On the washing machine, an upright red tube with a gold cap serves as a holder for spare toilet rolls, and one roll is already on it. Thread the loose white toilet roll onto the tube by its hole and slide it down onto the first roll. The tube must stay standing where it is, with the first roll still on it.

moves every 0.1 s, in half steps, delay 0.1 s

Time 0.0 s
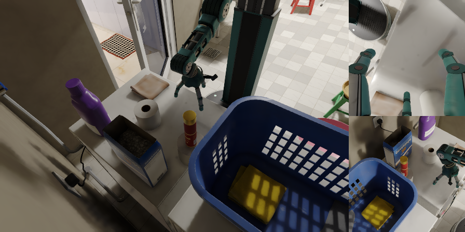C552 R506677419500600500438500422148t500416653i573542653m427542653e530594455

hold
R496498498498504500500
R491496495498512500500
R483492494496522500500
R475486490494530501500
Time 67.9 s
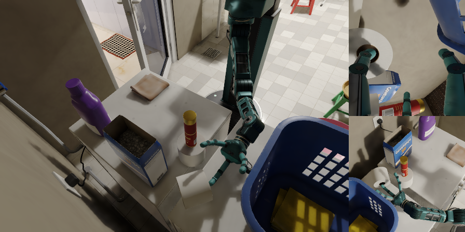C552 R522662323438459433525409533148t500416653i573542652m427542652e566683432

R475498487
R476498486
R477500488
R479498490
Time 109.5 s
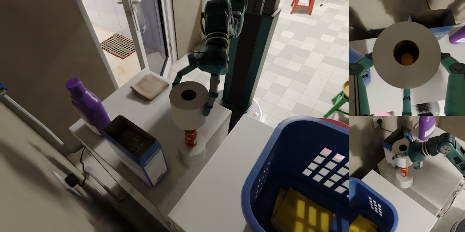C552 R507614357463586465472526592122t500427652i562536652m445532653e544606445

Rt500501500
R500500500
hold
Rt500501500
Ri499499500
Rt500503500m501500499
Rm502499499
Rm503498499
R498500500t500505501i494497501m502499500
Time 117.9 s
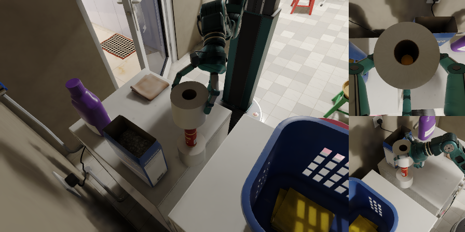C552 R506614357463583458460527588115t500430652i559534653m450529653e543609447

R498502502498494496500t500497500i504502500m492504500
R498504502498494496500t500499500m491505500
R498504502498494496500t500501500
R498506500500496498500t500503500
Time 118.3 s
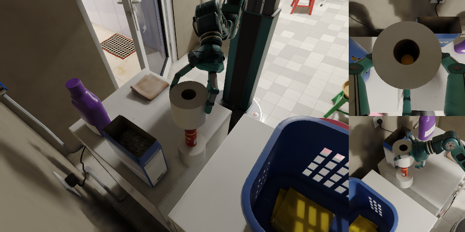C552 R506615358468583454457530585126t500428652i563536653m441534653e540609449

R500508500i499499500
R500506500500498500500t500503500i500500499
R500506500t500503500i499500500m501499500
hold
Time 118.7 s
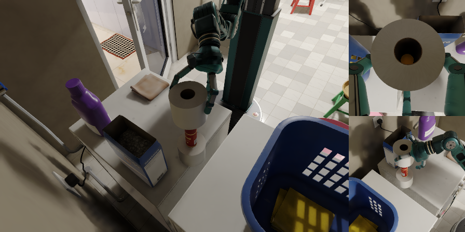C552 R506616358469583454456530584125t500430652i564537652m440535653e540610449

hold
Ri498499501
Rt500501500
hold
Ri498500500
hold
Ri498500500
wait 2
Rt500501500i499500500
R500500500t500499500
Ri501500500m499500500
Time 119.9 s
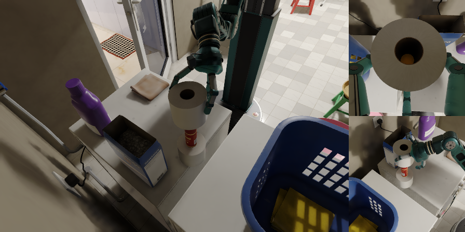C552 R506616358469583454456530584125t500431652i565537652m441534653e540610449

hold
hold
R502502500
hold
R500502500
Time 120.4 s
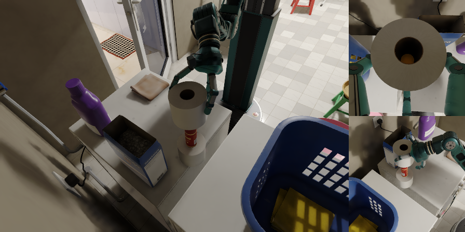C552 R506617358469583454456530584126t500430652i565538652m440534653e540610449

R500502500
R500504500
hold
R500502500
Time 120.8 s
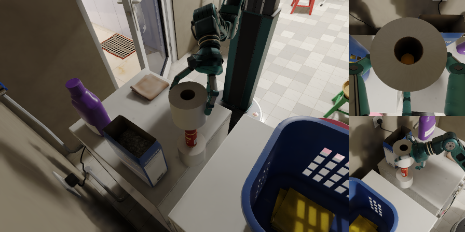C552 R506617358469583454456530584126t500430652i565538652m440535653e541610449

hold
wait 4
R500500498
hold
R502500498
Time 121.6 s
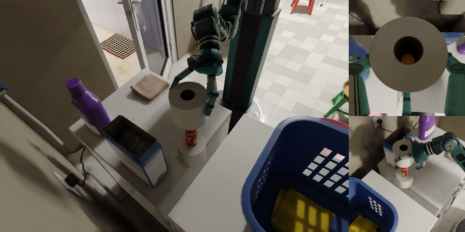C552 R506618358469583454456530584126t500430652i565538652m440535653e540610449

hold
R500502500
R500504500t500499500i499500500m498501500
Ri498499500
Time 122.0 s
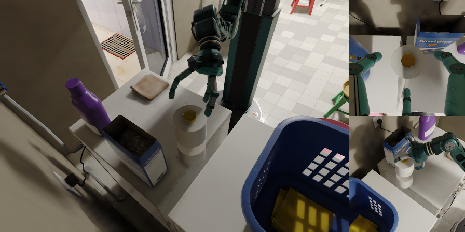C552 R506618357469583454456530584127t500430652i565538652m440535653e541610449

R500504500t500499500i497498500
R500504502
hold
R500500500
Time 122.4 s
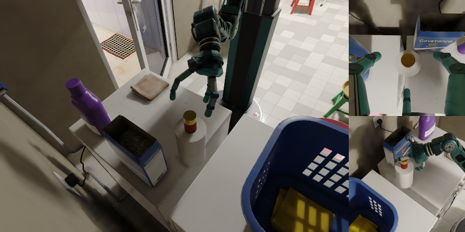C552 R506619357469583454456530584126t500429652i563536652m439535653e541611450

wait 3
R511488493500496502500t500502501i497498501m501499500
R528474483498494502500t500506501i491495502m508496501
R547466469496492504500t500504500i495497500m503498500
R560464458497490506500t500501500i498499500m502499500
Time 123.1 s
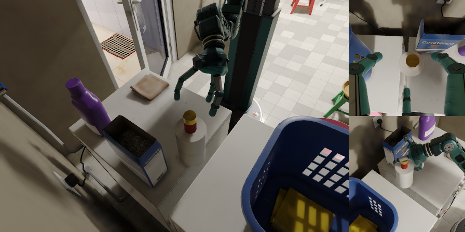C552 R510615355469582452453530583117t500433653i557533653m442533653e542609448

R569470451497488506500t500506500i493496500m508496500
R571476449497486506500t500501500i497498500m503498500
R571484449496486504500t500503500i497498500m503498500
R571492449496488504500t500502499i497498499m503498499
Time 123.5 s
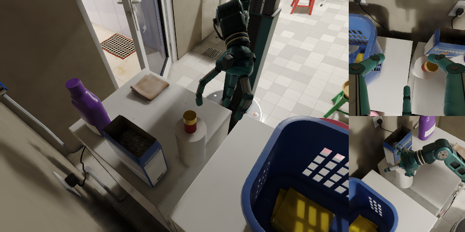C552 R525609343470580448444530577107t500436653i553530653m447530653e548604442

R571502447495488507500t500503499
R569512449495488507500t500504500i497498500m503498500
R567528451494488505500t500504500i497498500m503498500
R562540454494488505500t500504500i495497500m504497500
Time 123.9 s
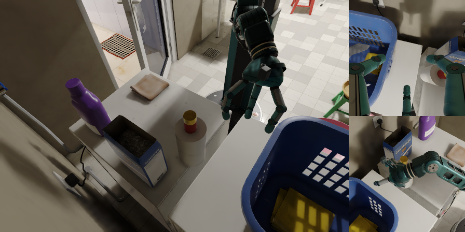C552 R542611330472576442435529570098t500441652i549528653m451528653e558598436

R550558461497488506500t500504500m504498500
R541568470497486506500t500506500i496497500m504498500
R528568481496488504500t500503500i497498500m504498500
R513560489496492502500t500505500i496497500m504498500
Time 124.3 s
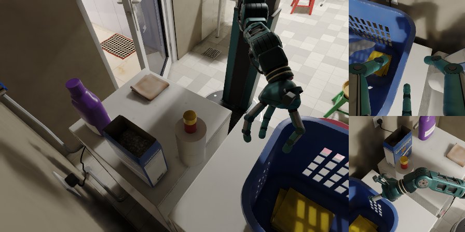C552 R551623323474574438428527564088t500446652i544526652m455526653e561596435

R506546495496494502500t500505500i496498500m504498500
R502532498498494502500t500505500
R502518500t500501500
Rt500505500i492496499m508496499
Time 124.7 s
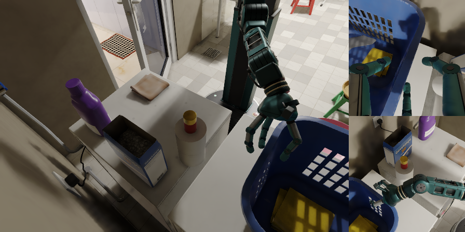C552 R552633322475573436425527560078t500451652i540523652m459524653e562596435

Rt500502500i499500500m501500500
Rt500504500i496498500m504498500
Rt500509499i490494498m510494498
Rt500501500i499499500m501499500
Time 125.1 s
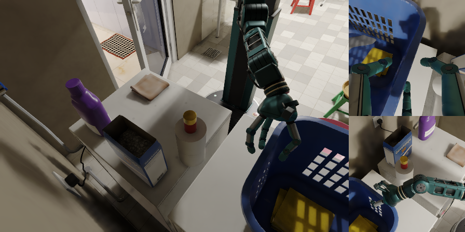C552 R553633322475573436425527560065t500457652i534520652m465520652e562596435

Rt500500501i503502501m497502501
hold
hold
hold
Rt500502500i499499500m501499500
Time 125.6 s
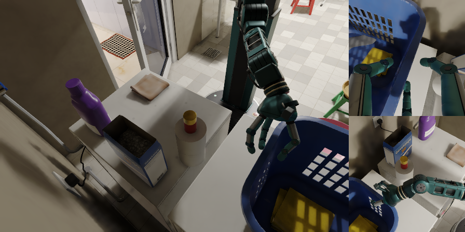C552 R553633322475573436425527560069t500457653i537521653m463522653e562597435

R502500498t500505499i494496499m506496499
Rt500503500i498499500m502499500
R504498498t500505500i495497500m505497500
Rt500505500i496498500m504498500
Rt500505500i496497500m505497500
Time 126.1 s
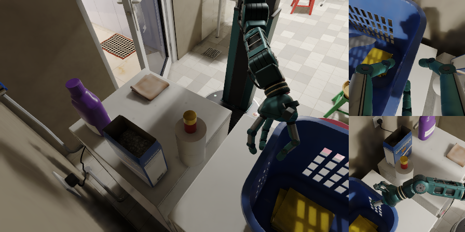C552 R553633321475573436425527560061t500461653i533519653m466520653e562596435

Rt500505500i496497500m505497500
Rt500505500i496497500m505497500
Rt500505500i496497500m505497500
Rt500505500i496497500m505497500
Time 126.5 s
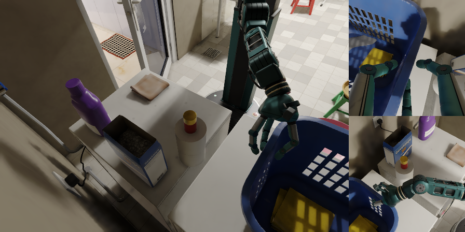C552 R553633321475573436425527560046t500469653i527516653m473516653e562596434

Rt500505500i496497500m505497500
Rt500505500i496497500m505497500
Rt500505500i496497500m505497500
Rt500505500i496497500m505497500
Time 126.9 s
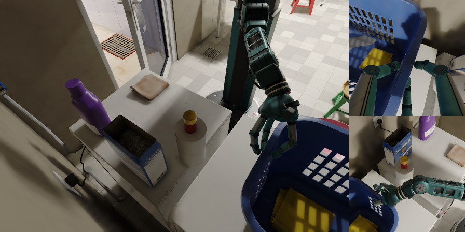C552 R553633321475573436425527560033t500476653i522513653m479512653e562596434

Rt500505500i495497500m505497500
Rt500501500i499500500m505497500
Rm505497500
Rt500500499m505497499
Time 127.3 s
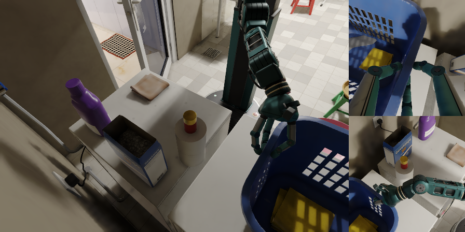C552 R553632321475573436425527560025t500478653i520512653m485509653e562596434

Rm505497499
Rm505497500
hold
R500500500m504498500
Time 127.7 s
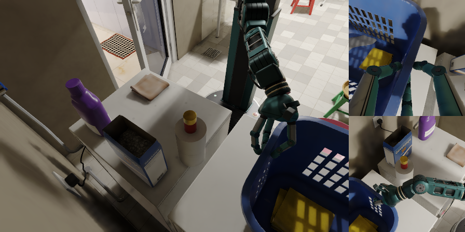C552 R553633321475573436425527560021t500478653i521512653m490505653e562596434

Rm505497500
Rt500503499i495497498m504498498
Rt500509496i488493494m509495493
Rt500514494i482489491m514492489
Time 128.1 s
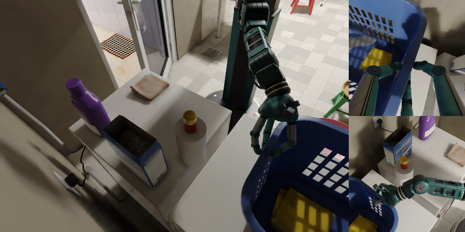C552 R553633321475573436425527560018t500478652i520512653m495503652e562596434

Rt500515493i482489490m513492490
Rm510494493
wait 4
R502498502
hold
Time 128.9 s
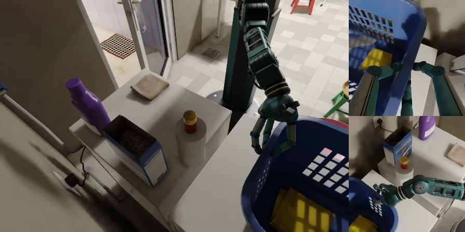C552 R553633321475573436425527560011t500479652i517510651m499500648e562596435

hold
hold
R494498505i484489491m509494493
R489498511t500515493i484489491m509494493
R480498516i484489491m509494493
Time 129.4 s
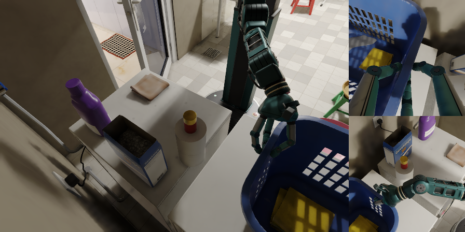C552 R552633322475573436425527560011t500479652i517510651m499500648e562598436

R474498521i484489491m509494493
R466498526i484489491m509493493
R463498528i484489491m509493493
R461498530i485489491m509493493
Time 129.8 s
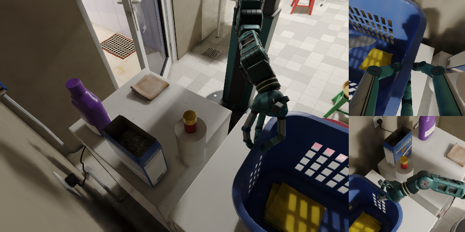C552 R547633327475573436425527560011t500479652i517510651m499500648e560603438

R463498530t500513494i487490493m506495495
R461498530t500510496i490492495m503496497
R461498530500500500500i490492495m503496497
R461498530i490491495m504496497
